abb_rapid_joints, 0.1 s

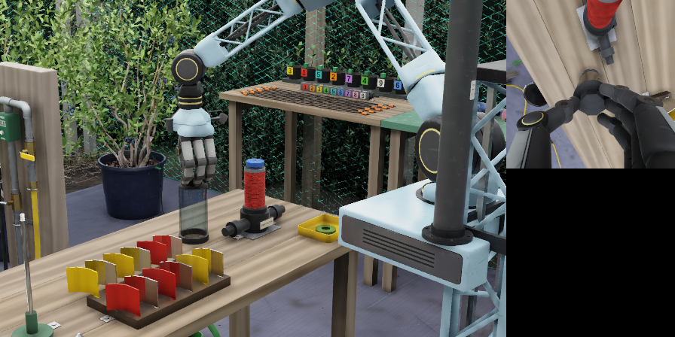R joints 17 44 47 98 -38 56 -120, 724 182 180, -1 0 -100, -96 27 1, 40, tips 0 -30 175, 30 23 176, 0 33 178, -30 24 176. Torso joints 513. Camera -770 1302 745, 72 -64 -28, -66 -75 0
MoveAbsJ [17.3,44.3,47.2,97.6,-38.1,55.8,-120.2], vmax, fine, tool0;
g_MoveTo 39.9;
Set_thumb [0.0,-29.8,174.9];
Set_index [30.3,23.4,176.1];
Set_middle [0.0,33.4,178.2];
Set_ring [-30.3,24.0,176.3];
Set_torso [513.3];

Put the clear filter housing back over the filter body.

MoveAbsJ [17.2,44.5,47.2,97.4,-38.2,55.9,-120.4], vmax, fine, tool0;
g_MoveTo 25.0;
Set_thumb [0.0,-15.7,171.3];
Set_index [30.3,18.9,175.8];
Set_middle [0.0,17.5,175.2];
Set_ring [-30.3,20.5,176.1];
